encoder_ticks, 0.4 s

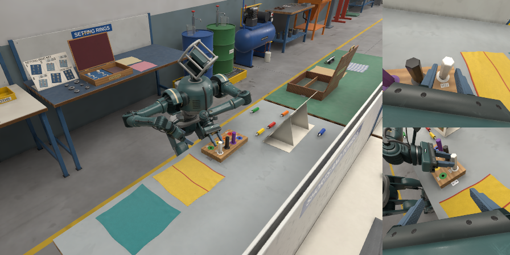R joints 72 86 -55 104 132 -84 -57, 393 -321 999, 11 70 -71, 98 -17 -2, 110. L joints 97 -7 -102 102 36 -93 107, 460 -135 916, 86 -10 -50, -12 -99 -1, 42. Torso joints 284. Base. Camera 1460 -1001 1889, -70 47 -54, 57 82 -3
2867,3023,1423,3229,3553,1091,1395,110,3150,1963,889,3207,2459,992,3267,42,284,0,0,2048

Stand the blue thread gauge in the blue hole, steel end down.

2867,3023,1423,3230,3553,1092,1394,110,3208,2031,980,3273,2539,947,3255,61,284,0,0,2048
